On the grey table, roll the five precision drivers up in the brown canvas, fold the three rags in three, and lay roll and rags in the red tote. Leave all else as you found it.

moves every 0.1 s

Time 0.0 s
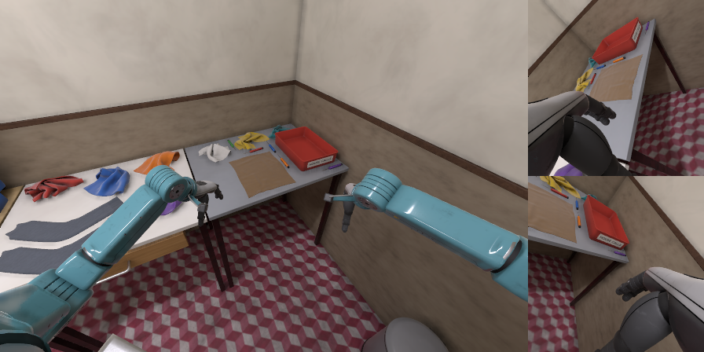C541 R564622348500600500532500595096t515488623i521606624m504606625e601570267 L459630357500600500468500405096t515512623i521394624m504394625e410602279 E519540

hold
E490509
E467530
E440553
E427565
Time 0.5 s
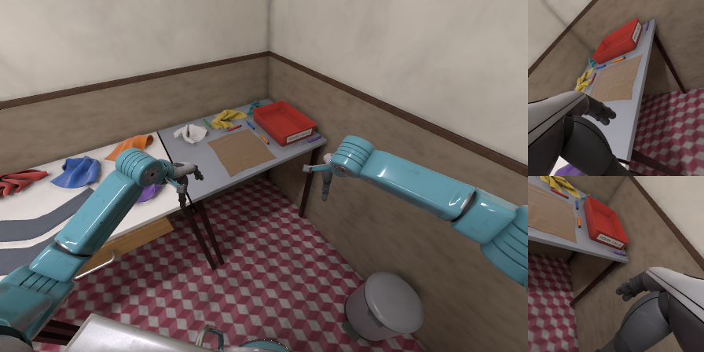C549 R544619358500600500517500599096t515488623i521606624m504606625e594567283 L439626350500600500483500401096t515512623i521394624m504394625e403599265 E510548

E437556
hold
hold
hold
hold
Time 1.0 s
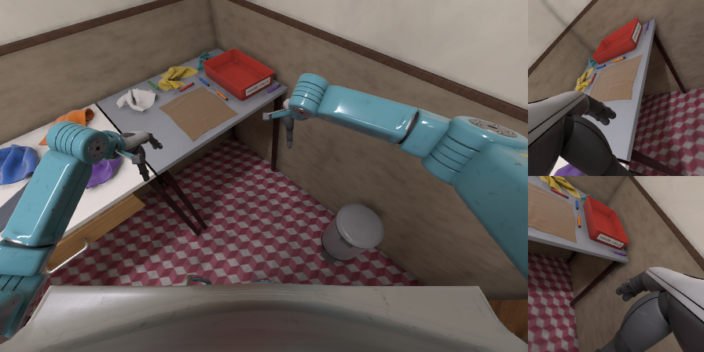C558 R521616365500600500499500600096t515488623i521606624m504606625e583564300 L419623339500600500501500400096t515512623i521394624m504394625e398596249 E500557

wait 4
R500499500 L500499500
Re501503502 Le499504502
Re502505503 Le498507503
Re503507504 Le497509504
Re503507504 Le496509505
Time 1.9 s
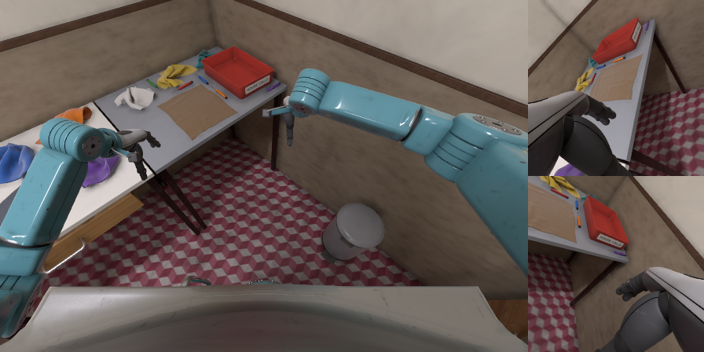C558 R521613364500600500499500600096t515488623i521606624m504606625e584563300 L419620338500600500501500400096t515512623i521394624m504394625e397595249 E500557

Re503509505 Le496511506
R500499500e503510506 L500499500e496513507
Re503512506 Le496514509
Re503512507 Le495515510
R500499500e503512507 L500499500e495516511
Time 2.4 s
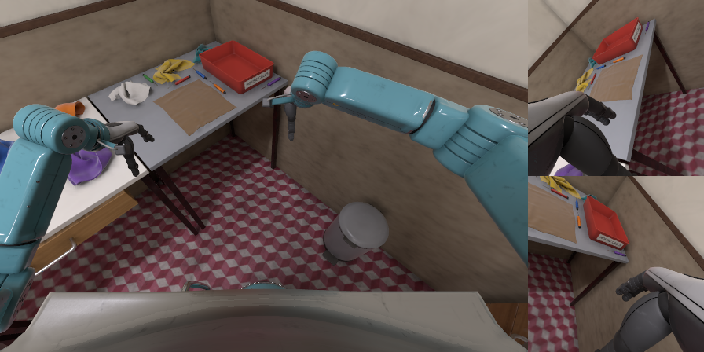C558 R521603361500600500499500600096t515488623i521606624m504606625e586559300 L419611335500600500500500400096t515512623i521394624m504394625e395593250 E500557

Re503513508 Le495516511
Re502513508 Le495515512
Re502513508 Le496515512
Re502512508 Le496515512
Re501512508 L500500500e496514513
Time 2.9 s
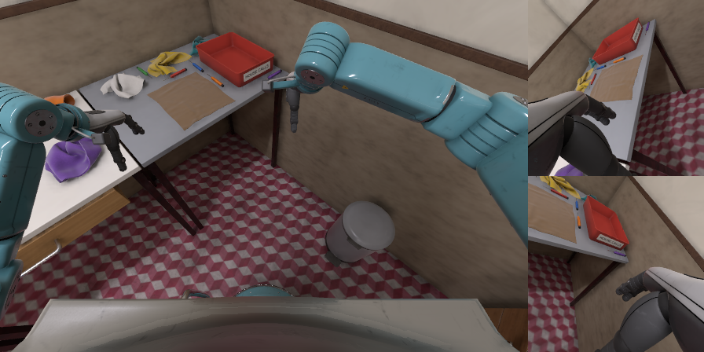C558 R521593357500600500499500600096t515488623i521606624m504606625e587555300 L419600332500600500500500400096t515512623i521394624m504394625e392590252 E500557

Re501513508 Le496514513
R500500500e501512508 Le496514513
R500501500e501511507 Le497512512
Re500509506 Le497510511
Re500508505 L500501500e498508509
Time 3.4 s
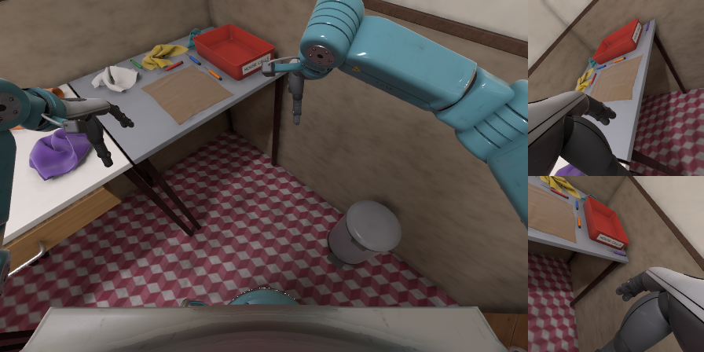C558 R521581352500600500499500600096t515488623i521606624m504606625e588550299 L419588327500600500500500400096t515512623i521394624m504394625e391586254 E500557

Re500506504 Le498507507
R500501500
R500501500e500503502 L500501500e499503503
hold
hold
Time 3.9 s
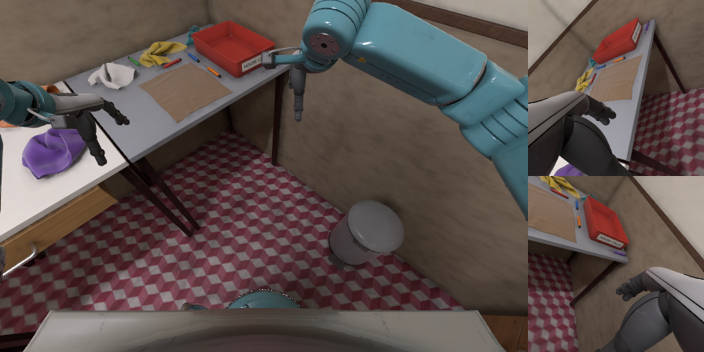C558 R521578351500600500499500600096t515488623i521606624m504606625e587549299 L419585325500600500500500400096t515512623i521394624m504394625e390584255 E500557

hold
hold
hold
hold
R499501500500500501500
R496501500500500503500 L500500500
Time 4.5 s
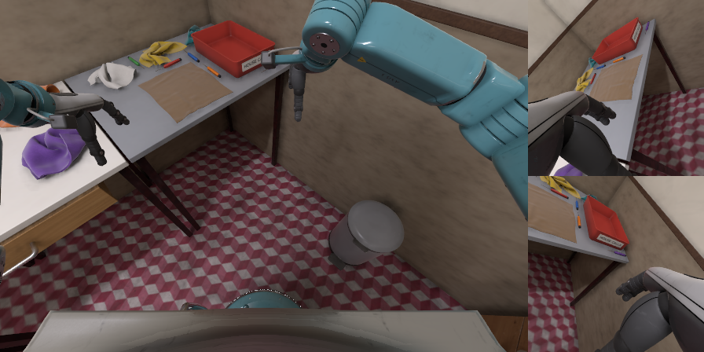C558 R521578351500600500499500600096t515488623i521606624m504606625e587549299 L419585325500600500500500400096t515512623i521394624m504394625e390584255 E500557

R492501500500500507500
R487500499500500511500
R482499498500499515500
R478498497499499518500e505509497
R475497496498500522500e506510496
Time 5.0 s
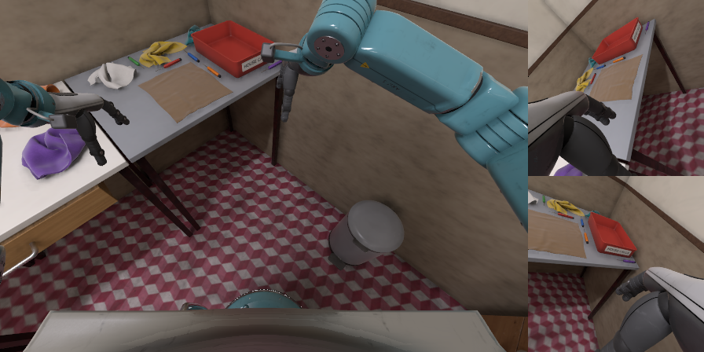C558 R512577350478597499498500600096t515488623i521606624m504606625e589553298 L419585325500600500500500400096t515512623i521394624m504394625e390584255 E500557

R473495493497500526500e507514494
R471491489494499530500e508518492
R470489483489499534500e508520490
R470488476483498537500e510521488
R472485470478498539500e511522487
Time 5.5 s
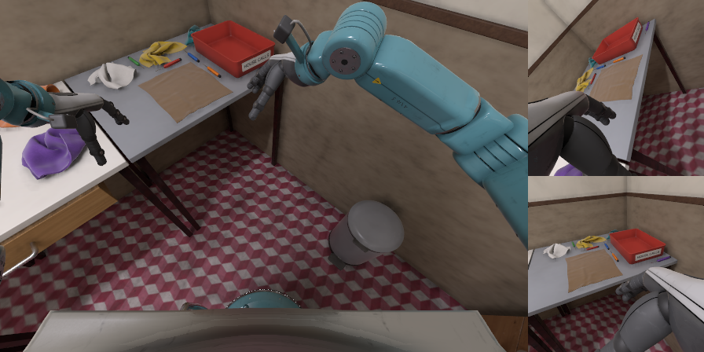C558 R495572342429569484493516599096t515488623i521606624m504606625e592562294 L419585325500600500500500400096t515512623i521394624m504394625e390584255 E500557

R478481468473498539500e511522486
R485477471469498538500e510521485
R493473477467499538500e510519484
R501469485465501539500e511519483
R510467494463503539500e511519482
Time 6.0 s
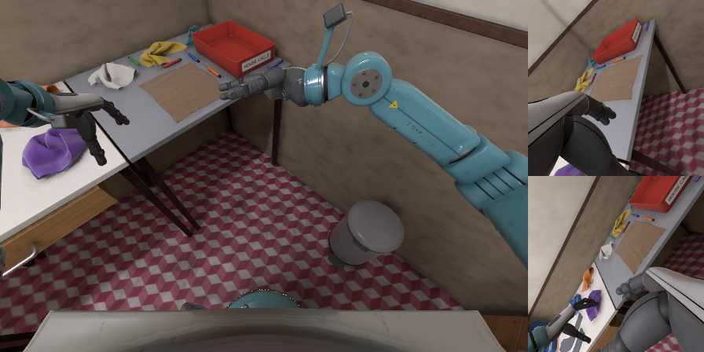C558 R488555328406491466467554577096t515488623i521606624m504606625e598572286 L419585325500600500500500400096t515512623i521394624m504394625e390584255 E500557

R519468505460505539500e511519481
R528473515458508539500e510518480
R536482525456510538500e510518478
R543493533455511537500e510517478
R549507538453513536500e510516477
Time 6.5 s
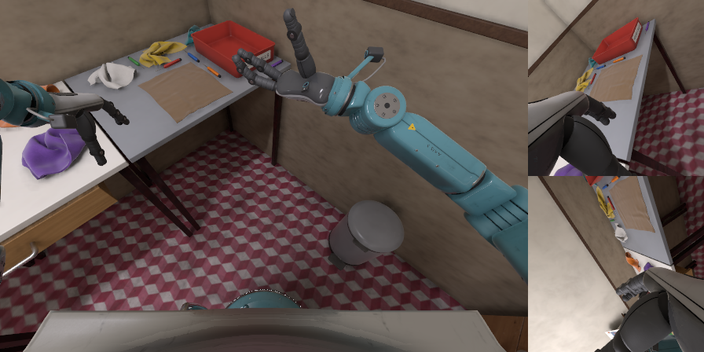C558 R505541339438423517432563536096t515488623i521606624m504606625e604581276 L419585325500600500500500400096t515512623i521394624m504394625e390584255 E500557

R553522540452514535500
R555536538449515536500e508512477
R554549534446517538500
R547553526445517540500
R539546516450517543500e500507491
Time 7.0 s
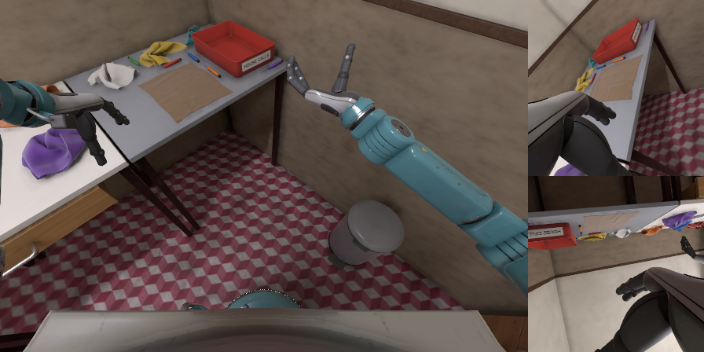C558 R535562361501459591405527514096t515488623i521606624m504606625e608587265 L419585325500600500500500400096t515512623i521394624m504394625e390584255 E500557

R533537507457518544500e498507494
R533531498462520544500e497508493
R535528491465521543500e498509490
R537527483468522540500e499509486
R537525477471522536500
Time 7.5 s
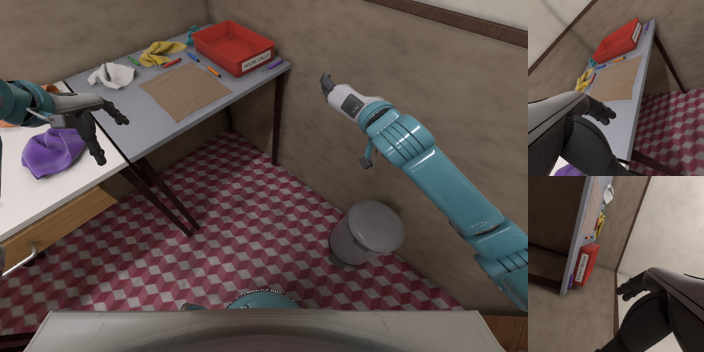C558 R555582358534543584417472548096t515488623i521606624m504606625e607591259 L419585325500600500500500400096t515512623i521394624m504394625e390584255 E500557

R534523472473521531500
R529521470475520528500
R523518469478518524500
R519516470481516520500e498507486
R515513471483514517500
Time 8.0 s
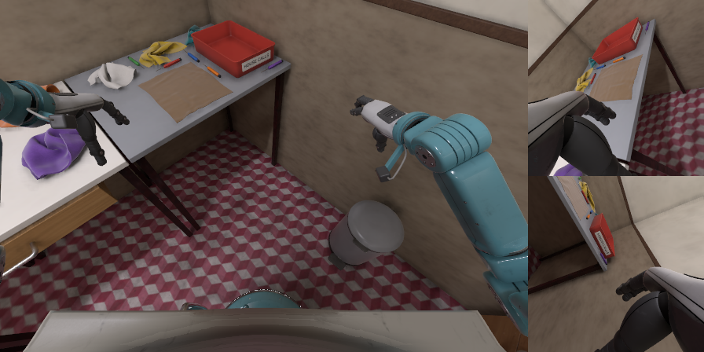C558 R569595341523587544457469585096t515488623i521606624m504606625e609594250 L419585325500600500500500400096t515512623i521394624m504394625e390584255 E500557

R512510474486512514500
R510507478488510511500
R507505482490508508500
R505504487493506506500
R503502492496504503500
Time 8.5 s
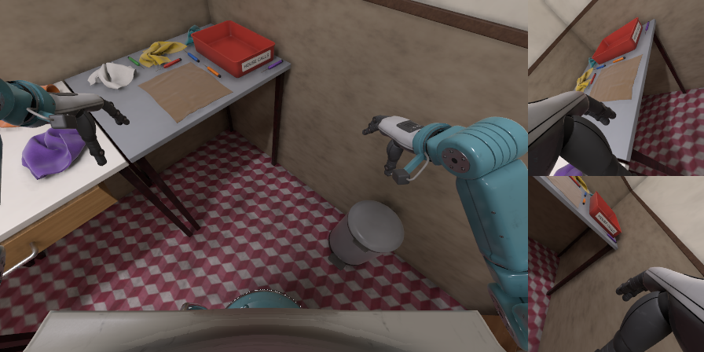C558 R573599329511597522477481596096t515488623i521606624m504606625e609596245 L419585325500600500500500400096t515512623i521394624m504394625e390584255 E500557

R501501496498502501500
hold
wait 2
Rm500498500
Ri498500500m500481499
Ri496500500m500456485
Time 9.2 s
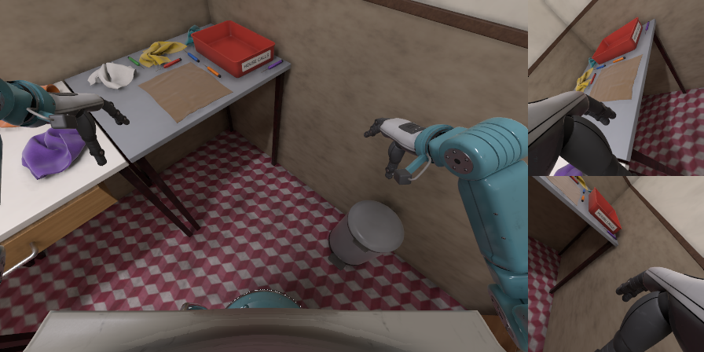C558 R574599328510598520479483596096t515488623i521606624m504602625e609596245 L419585325500600500500500400096t515512623i521394624m504394625e390584255 E500557

Ri495500500m501444462
Rm502457456
Ri498500500m502480467
Rm501495486
Rm500498493
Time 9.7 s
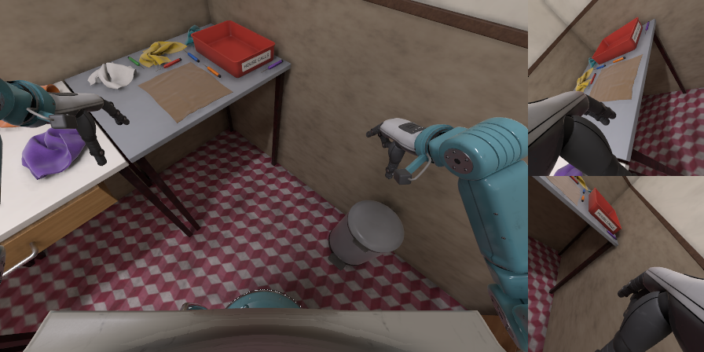C558 R574599328510597520479483596071t515488623i516604624m506544580e609596245 L419585325500600500500500400096t515512623i521394624m504394625e390584255 E500557

Rm500500495
B503500502
B510499506
B520498512
B531496519
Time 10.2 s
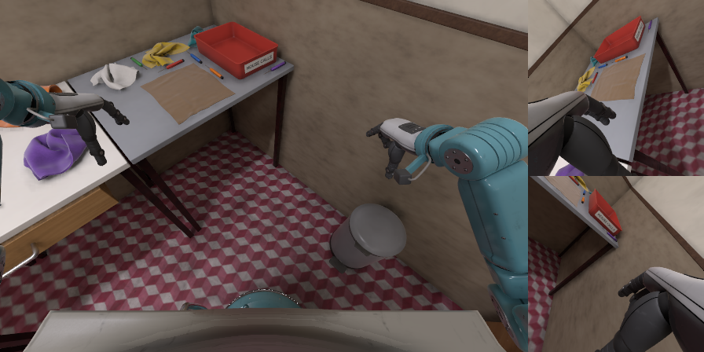C558 R574599328510597520479482596072t515488623i516605624m506544574e609596246 L419585326500600500500500400096t515512623i521394624m504394625e390584255 E500557

B540496525
B548495529
B555495533
B560495537
B564495540
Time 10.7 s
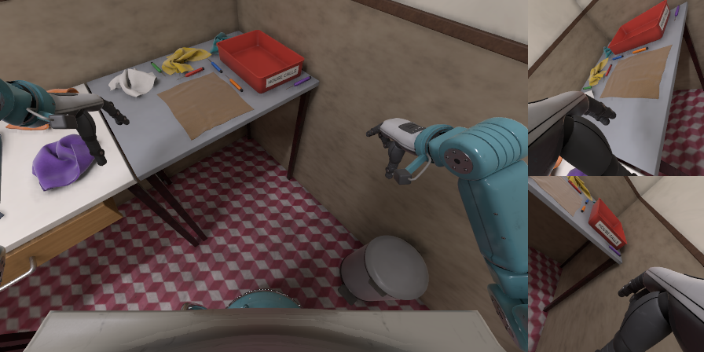C558 R574599328510597520479483596072t515488623i516605624m506544574e608596246 L419585325500600500500500400096t515512623i521394624m504394625e390584255 E500557

B566494541
B566494541
B566495540
B564495539
B559495537
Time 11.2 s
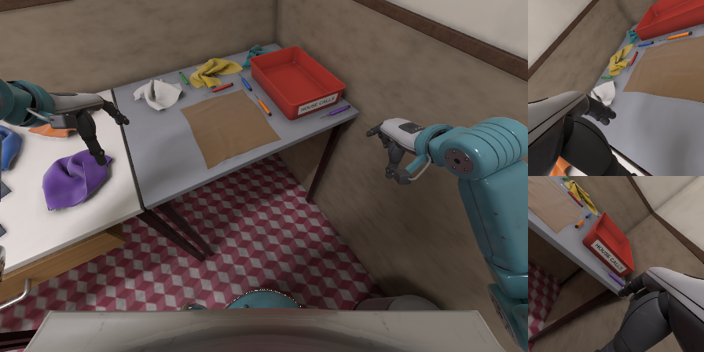C558 R574599328510598520479483596072t515488623i516605624m506544574e609596245 L419585325500600500500500400096t515512623i521394624m504394625e390584255 E500557

B553495533
B547496529
B539496524
B530497519
B520498513
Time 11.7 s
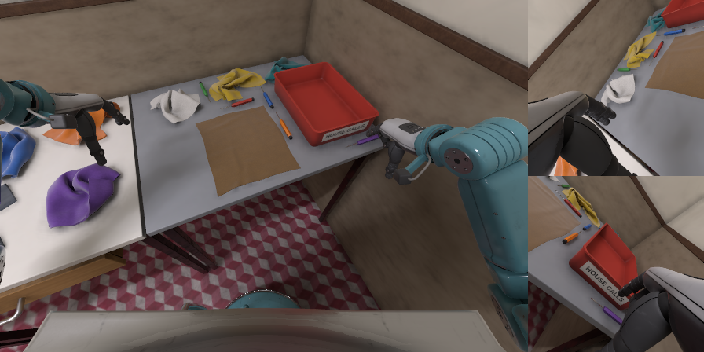C558 R574600328510598520479483596072t515488623i516606624m506544574e609596245 L419585325500600500500500400096t515512623i521394624m504394625e390584255 E500557

B510499506
hold
hold
hold
hold
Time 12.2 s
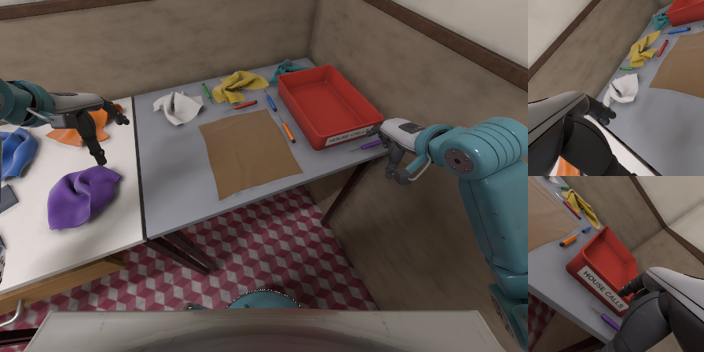C558 R574599328510597520479483596072t515488623i516606624m506544574e609596246 L419585325500600500500500400096t515512623i521394624m504394625e390584255 E500557

hold
hold
R501501501t500503501i500497501
R503502503500499500500t500509501i499492501
R504503505t500511501i500489501
R505503505501499500500t500512501i500488500
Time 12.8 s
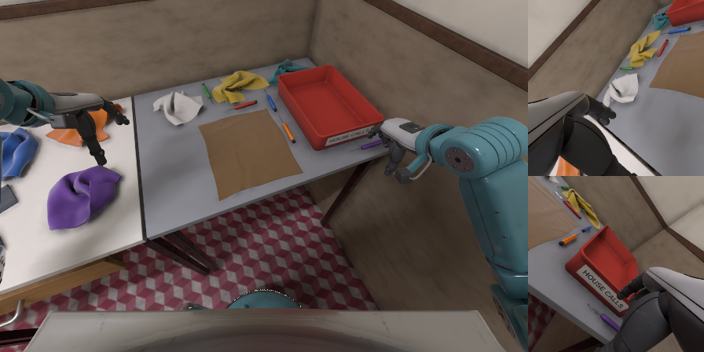C558 R575600329510598520478483596060t515496624i515597625m506544574e609596245 L419585325500600500500500400096t515512623i521394624m504394625e390584255 E500557

R506503506501499499500t500510498i500487492
R507504507501498499500t500511491i500487485
R507505508t500512484i501488483
R507505508500498500500t500510484i501490489
R506504507t501509489i501490496
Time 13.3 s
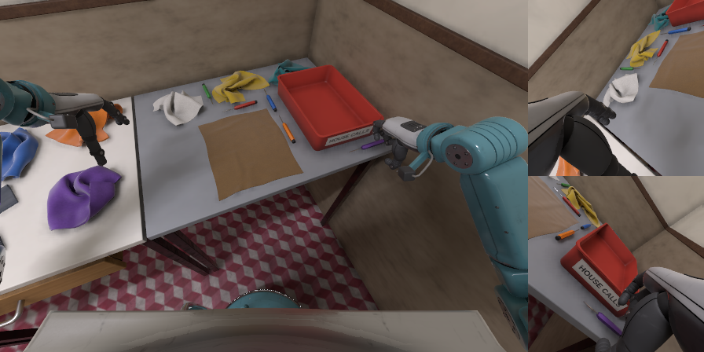C558 R578602333510597521475482595032t516514611i516577608m506544574e610595245 L419585325500600500500500400096t515512623i521394624m504394625e390584255 E500557

R507504507501499500500t501512495
R506505508501498500500
R506505508t500504500i500496500
R507504507501499499500
R507504507501498499500i500498500
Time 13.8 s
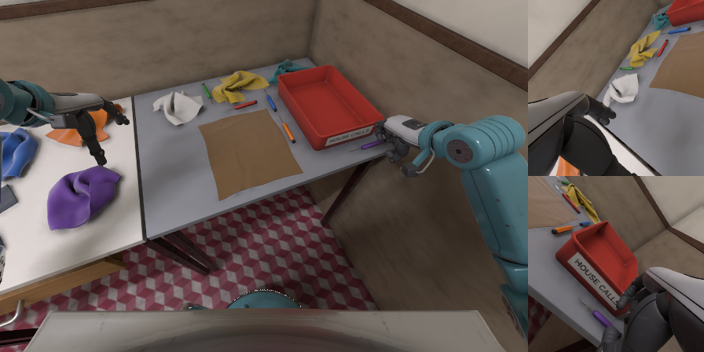C558 R581605337510597523473481594017t517524607i517568608m506543574e611594245 L419585325500600500500500400096t515512623i521394624m504394625e390584255 E500557

R507505507t500502500
R506504508501498500500t500499500i500499500
R506504507t501503498i501495498m500500498
R507504507501498500500t500500499i500499500m500500501
R507505508t501505499i501497499m500500499
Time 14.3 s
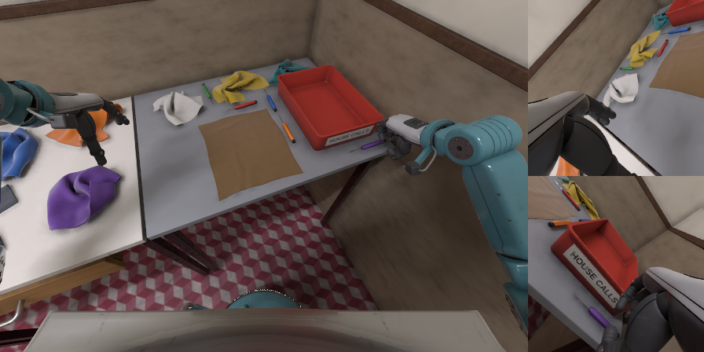C558 R585607341509597524469480593014t517525606i518565607m506543573e612593245 L419585325500600500500500400096t515512623i521394624m504394625e390584255 E500557

R507505508501498500500t500501501i499503501m500500501
R505504507
R505503506500499499500
R504503505500499499500i500501500
R503502503
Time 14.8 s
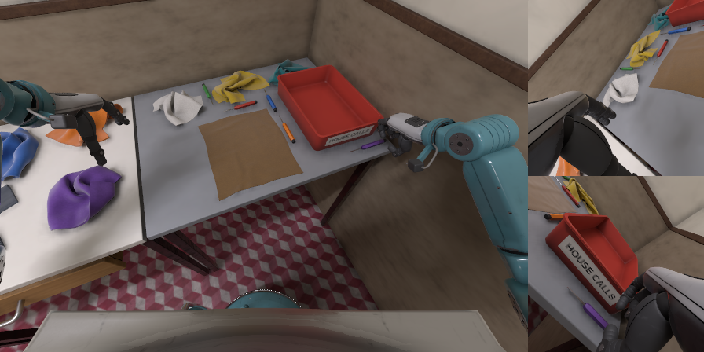C558 R588609345510596525467479592014t517527607i517568608m506543574e613592247 L419585325500600500500500400096t515512623i521394624m504394625e390584255 E500557

R502501501
hold
hold
R500501500
hold
Rt501497504i499504506m500500504
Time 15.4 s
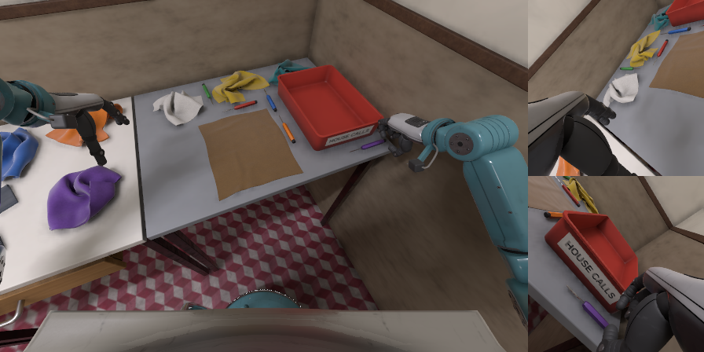C558 R588610345510596525467479592014t517527607i517568608m506543574e613592247 L419585325500600500500500400096t515512623i521394624m504394625e390584255 E500557

Rt501488513i499515515m499503520
Rt500475518i501529517m498524543
Rt499468513i505532510m498555546
Rt500474504i503520502m499553530
Rt498486499i503508499m500537509
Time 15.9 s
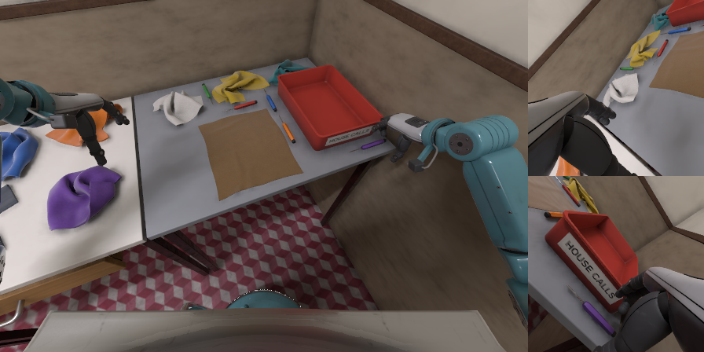C558 R588610345510596525467479592085t517495625i520603625m504587625e613592247 L419585325500600500500500400096t515512623i521394624m504394625e390584255 E500557

Rt498493498i502503499m500519500
hold
hold
Rt500508501i500492501m500494500
R500500500501499501500t500515502i500486502m500488500
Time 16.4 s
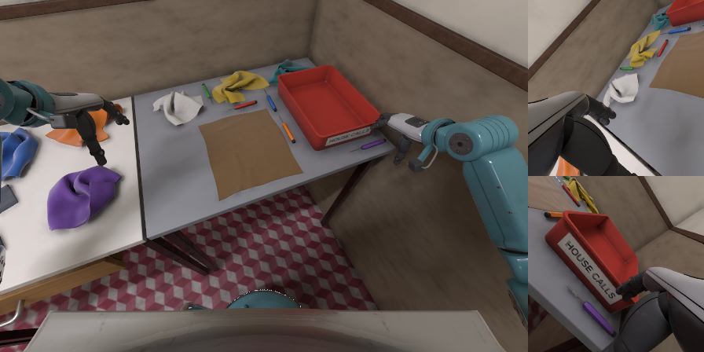C558 R588610345510596525467479592096t515489623i521604624m504605625e613592247 L419585325500600500500500400096t515512623i521394624m504394625e390584255 E500557

Rt500516501i500485501m500488500
R500501501501500501500t500513500i500488500m500488500
R500501501501500502500t500511500i500489500m500488500
Rt500513500i500488500m500488500
R500501501501499501500t500513500i500488500m500488500
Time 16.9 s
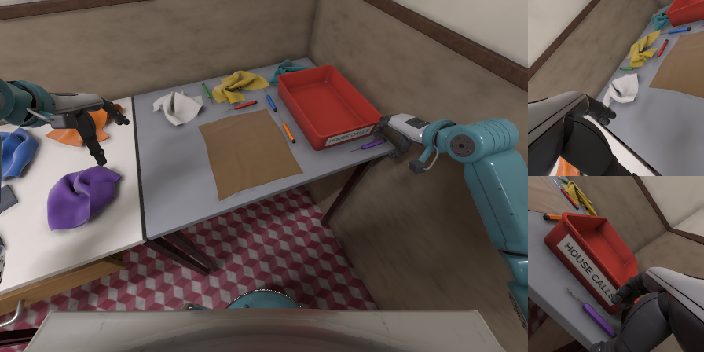C558 R588610345507596527466477591058t515511625i521583626m504585626e613592246 L419585325500600500500500400096t515512623i521394624m504394625e390584255 E500557

R499501501501499502500t500511500i500488500m500488500
R499501501501499502500t500509500i500488500m500488500
Rt500509500i500495500m500488500
R500501500501499501500t500504500i500494500m500494500
R500501500501499502500t500503500m500495500
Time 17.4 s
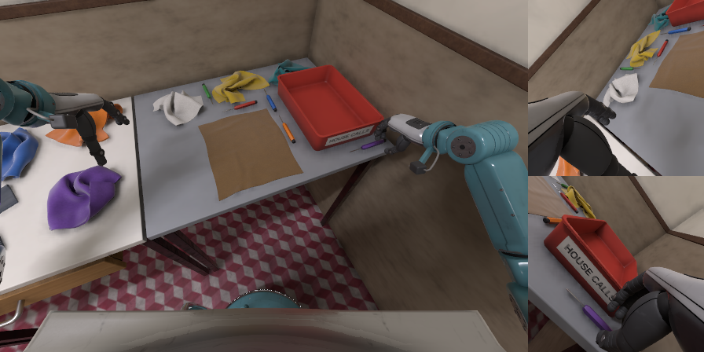C558 R588610346504596529465475590028t515525625i521569626m504567626e613593245 L419585325500600500500500400096t515512623i521394624m504394625e390584255 E500557

R500501501501500502500t500502499i500497499m500498499
R499501501501500502500t501510497i499493498m500495498
R499501501501499502500t500502500i500498500m500499500
R500501500501499501500t500507499i500495499m500498500
R500501500501499501500t501510497i500493498m500497499
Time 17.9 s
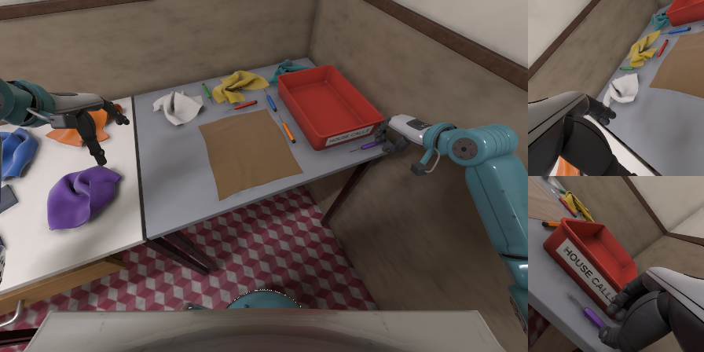C558 R587611346500595530465472589018t516531624i521563625m504564625e613593244 L419585325500600500500500400096t515512623i521394624m504394625e390584255 E500557

R500501501501499501500t499497501i500503501m500501501
R500501501501499502500m500502501
R499501501501500502500m500503501
R500501500501500501500i500502500
R500501500501499501500t500499500
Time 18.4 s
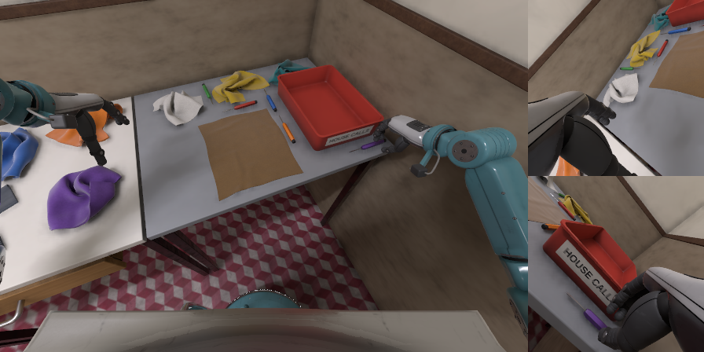C558 R587611347498595532465469589022t515528624i521565626m504565625e612593243 L419585325500600500500500400096t515512623i521394624m504394625e390584255 E500557

R500501501501499502500
R499502501501499502500
hold
R500501500501500501500
R500500500501500501500
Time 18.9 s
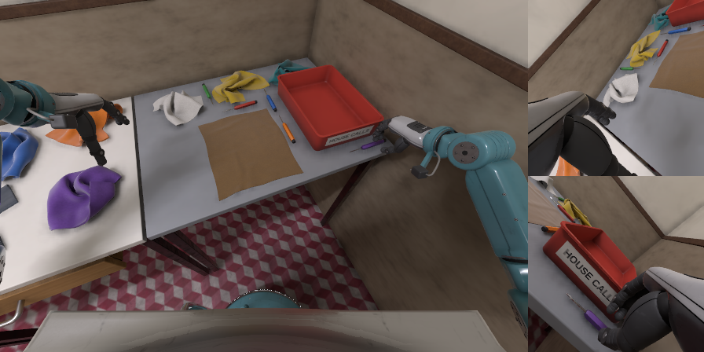C558 R587612347495594534465467588022t515528624i521565625m504565625e612593242 L419585325500600500500500400096t515512623i521394624m504394625e390584255 E500557

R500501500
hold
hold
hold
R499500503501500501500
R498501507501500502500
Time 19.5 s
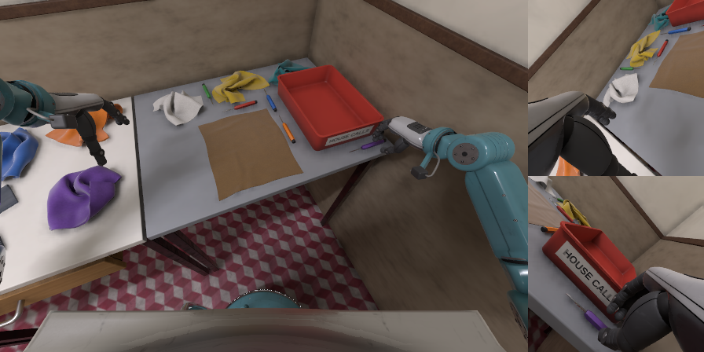C558 R587612347494594534465466587022t515528624i521565625m504565625e612594242 L419585325500600500500500400096t515512623i521394624m504394625e390584255 E500557

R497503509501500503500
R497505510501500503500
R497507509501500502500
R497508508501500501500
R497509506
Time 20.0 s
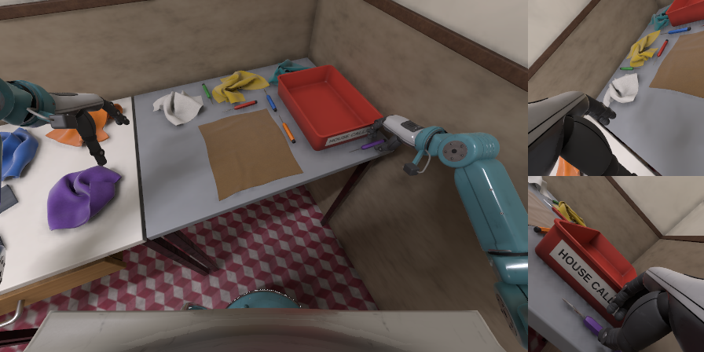C558 R585615352490593536466463587022t515528624i521565625m504565625e610595246 L419585325500600500500500400096t515512623i521394624m504394625e390584255 E500557

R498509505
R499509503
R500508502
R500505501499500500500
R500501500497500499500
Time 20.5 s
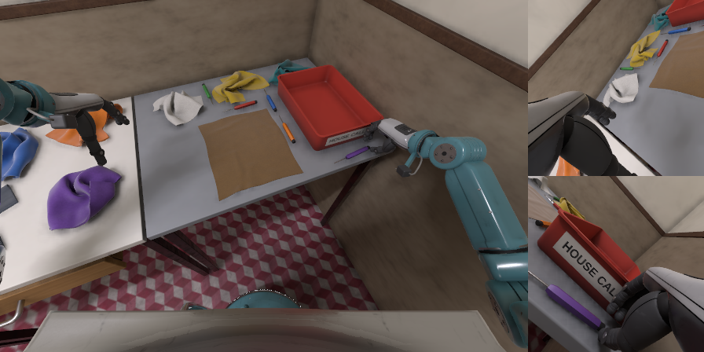C558 R584619354490593536467463587022t515528624i521565625m504565625e608596247 L419585325500600500500500400096t515512623i521394624m504394625e390584255 E500557

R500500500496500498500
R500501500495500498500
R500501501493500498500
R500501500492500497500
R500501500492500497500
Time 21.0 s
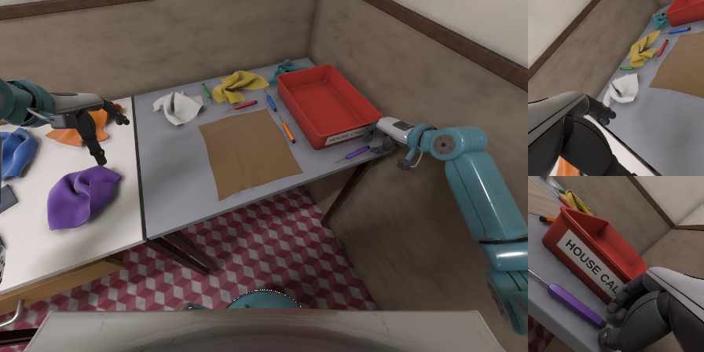C558 R585619353493596527465472590022t515528624i521565625m504565625e609594251 L419585325500600500500500400096t515512623i521394624m504394625e390584255 E500557

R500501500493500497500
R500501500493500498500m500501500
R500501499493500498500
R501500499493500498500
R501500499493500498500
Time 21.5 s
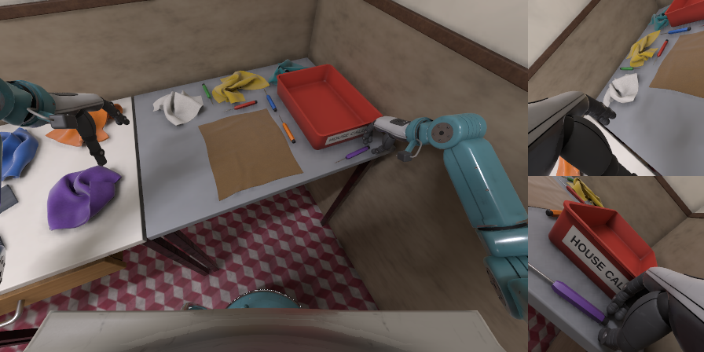C558 R585620352498599513464487593022t515528624i521565625m504566625e609592256 L419585325500600500500500400096t515512623i521394624m504394625e390584255 E500557

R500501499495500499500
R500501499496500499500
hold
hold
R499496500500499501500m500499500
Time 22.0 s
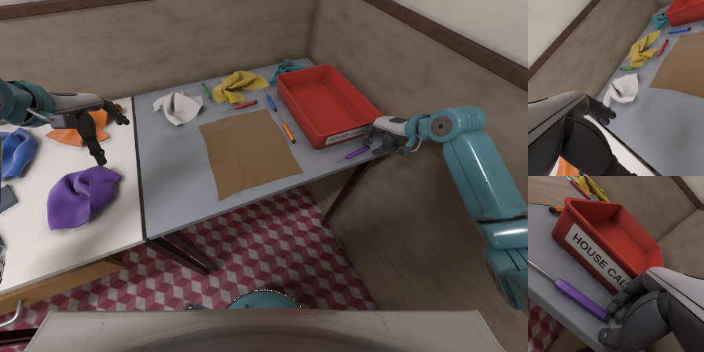C558 R585621352500600507464493593022t515528624i521565625m504566625e609590258 L419585325500600500500500400096t515512623i521394624m504394625e390584255 E500557

R498493499501498502500i500501500m500499500
R496492498501497502500m500501500
R494494496500497501500t500499500
R491496496500497500500i500501500m500501500
R488498495499496500500t500498500i500501500m500501500
